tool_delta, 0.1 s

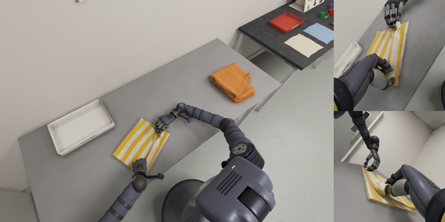R -44 978 429, -57 60 -56, -43 -80 -43, 0, tips 14 37 126, 20 53 126, 4 50 126, -12 47 122, -28 49 110. L -126 997 213, 0 100 1, 16 1 -99, 18, tips 15 -30 124, 21 -63 125, 4 -64 125, -13 -59 122, -28 -60 109. Base. Camera 1817, 0 86 52, 100 0 0

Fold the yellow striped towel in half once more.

R499504499t503525490i499486494m500491496r500501500l500500500 L500500502500500500501t500501500i500500499m500500500r500500500l500499500 B500500500
